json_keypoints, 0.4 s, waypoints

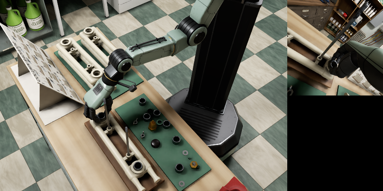R 643 -351 83, 0 0 -100, 84 -55 0, 27, tips 20 32 149, 31 78 151, 8 78 150, -14 52 68. Base. Camera 1227 77 1126, -56 -23 -79, -38 93 0
{"arm": {"points": [642.5, -350.9, 203.4, 623.2, -338.4, 83.3, 662.3, -364.0, 83.4], "thumb": [19.5, 32.2, 148.7], "index": [30.8, 78.1, 150.6], "middle": [8.0, 78.0, 149.7], "ring": [-13.7, 52.2, 67.6]}, "base": [0.0, 0.0, 0.000]}

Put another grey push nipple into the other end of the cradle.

{"arm": {"points": [626.1, -358.4, 227.5, 602.5, -343.5, 107.4, 650.3, -374.1, 107.6], "thumb": [19.5, 26.8, 148.7], "index": [30.8, 84.6, 150.6], "middle": [8.1, 84.6, 149.7], "ring": [-13.7, 50.2, 72.8]}}
